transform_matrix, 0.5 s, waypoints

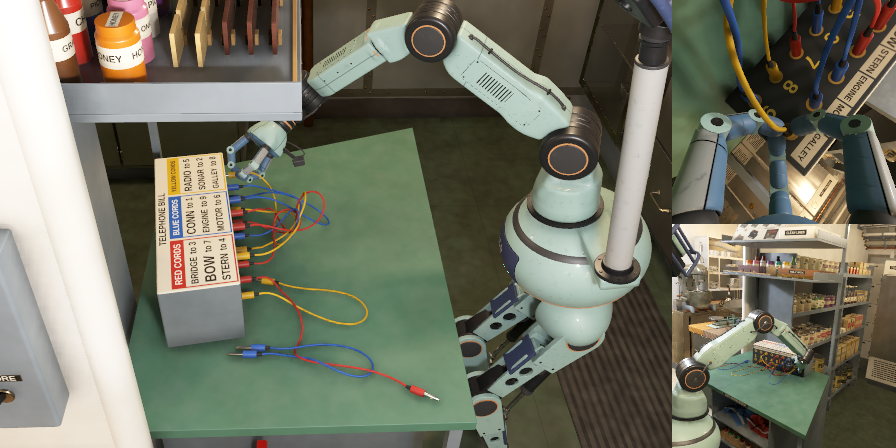R 684 -66 98, 62 56 -55, 45 32 83, 6, tips 0 -9 130, 10 10 133, -9 -3 129. Base. Camera 521 1277 1112, -4 -76 -65, -100 3 2
matrix: -0.642 0.448 0.622 0.684 0.765 0.320 0.559 -0.066 0.052 0.835 -0.548 0.098; gripper: 0.006; thumb: 0.000 -0.009 0.130; index: 0.010 0.010 0.133; middle: -0.009 -0.003 0.129
base: 0.000 0.000 0.000

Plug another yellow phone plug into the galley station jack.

matrix: -0.634 0.433 0.640 0.700 0.772 0.307 0.557 -0.064 0.044 0.847 -0.529 0.098; gripper: 0.000; thumb: 0.000 0.002 0.123; index: -0.008 -0.005 0.117; middle: 0.006 -0.004 0.118
